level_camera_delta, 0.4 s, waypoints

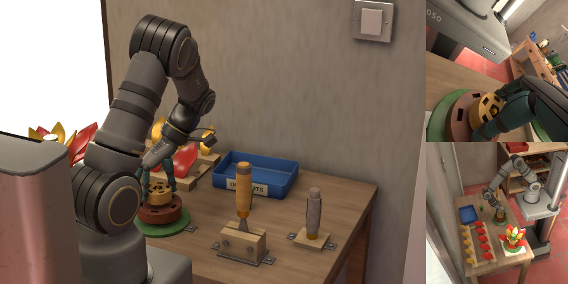R -129 716 1255, -2 100 1, -87 -1 -49, 55, tips 15 1 106, 20 70 109, 4 67 107. Base. Camera 1592, -1 43 90, 100 1 0

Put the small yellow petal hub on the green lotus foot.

R500510500500500500485t500508500i500498500m500496499 B500500500
